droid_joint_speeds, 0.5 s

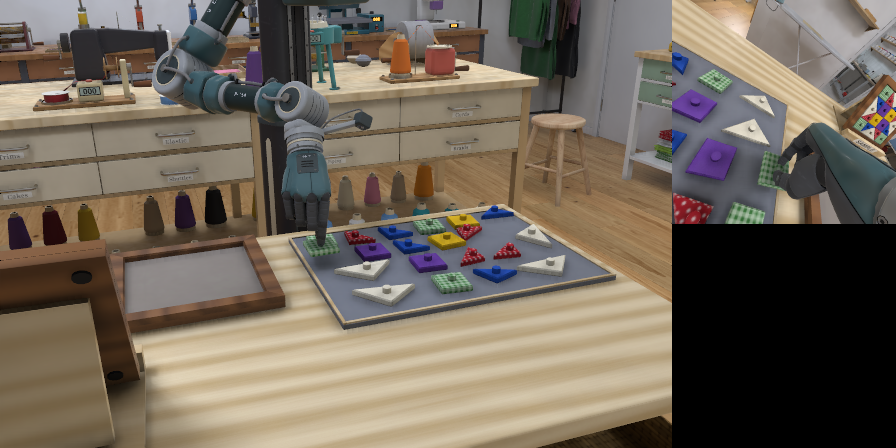R joints -24 30 10 112 2 -65 55, 368 -401 58, 2 1 -100, 70 -71 1, 0, tips 15 36 124, 16 58 125, 6 44 67, -10 40 59, -21 40 53. Torso joints 826. Base. Camera 1031 -1111 458, -62 70 -36, 76 66 -2

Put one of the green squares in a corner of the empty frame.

[-0.69, 0.08, 0.51, 0.06, 0.35, 0.45, -0.10, 1.00, 0.000, 0.000, 0.000, 0.000, 0.000, 0.000, 0.000, 0.002, -0.004, 0.000, 0.000, 0.000, 0.000, 0.001, -0.002, 0.000, 0.000, 0.000, 0.000]
